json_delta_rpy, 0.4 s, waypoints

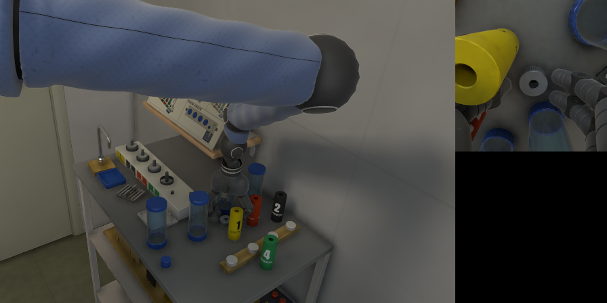R 765 -418 32, 7 1 -100, -10 100 0, 50, tips 0 -37 177, 15 35 178, -15 36 178. Base. Camera -124 -708 814, 81 28 -51, 37 -92 8

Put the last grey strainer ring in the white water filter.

{"arm": {"position": {"x": 0.0, "y": 0.0, "z": -10.0}, "rotation": {"roll": 0.1, "pitch": -0.3, "yaw": 0.2}, "grip": 0.25, "thumb": {"thumb_x": 0.0, "thumb_y": 6.8, "thumb_z": 0.0}, "index": {"index_x": 0.0, "index_y": -5.8, "index_z": -0.2}, "middle": {"middle_x": 0.0, "middle_y": -6.3, "middle_z": 0.0}}, "base": {"forward": -0.1, "left": 0.4, "turn_left": 0.1}}
